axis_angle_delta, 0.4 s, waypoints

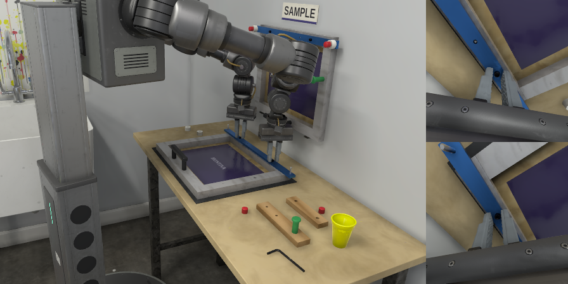R 529 -233 47, 0 0 -100, -88 48 0, 16. L 575 3 49, 0 0 -100, -57 83 0, 16. Base. Camera -388 -1095 602, 56 74 -37, 81 -59 3

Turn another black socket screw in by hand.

right position: -0.1 0.1 0.1; rotation: 0.00 0.00 1.00 50.1
left position: 0.0 0.0 0.0; rotation: 0.00 0.00 1.00 49.7
base: 0.0 0.0 -0.1
